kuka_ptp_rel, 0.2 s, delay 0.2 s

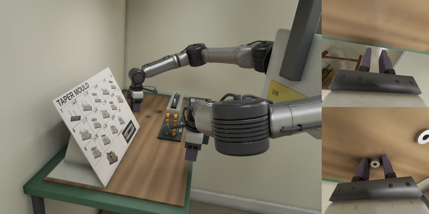R joints 68 66 -89 73 87 -69 -1, 513 -554 22, 0 0 -100, -15 99 0, 35. L joints 86 10 -109 111 77 -73 82, 374 -39 68, 2 -1 -100, -36 -93 0, 23. Torso joints 321. Base. Camera 658 657 542, -21 -90 -38, -98 19 8

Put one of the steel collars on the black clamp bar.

R: GRIP(8.5)
